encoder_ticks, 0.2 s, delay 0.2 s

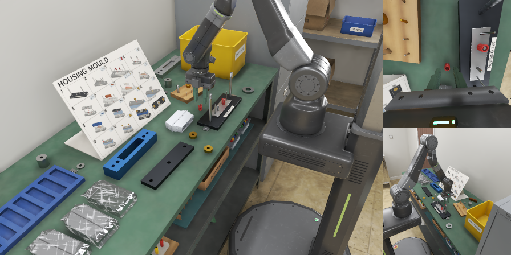R joints -4 43 105 0 32 -85, 469 -33 51, 0 0 -100, -100 1 0, 31. Torso joints 520. Base. Camera -60 1014 761, 39 -71 -59, -88 -47 -2
1998,2540,3244,2052,2410,1077,31,520,0,0,2048

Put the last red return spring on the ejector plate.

1996,2552,3244,2052,2397,1079,31,519,0,0,2048
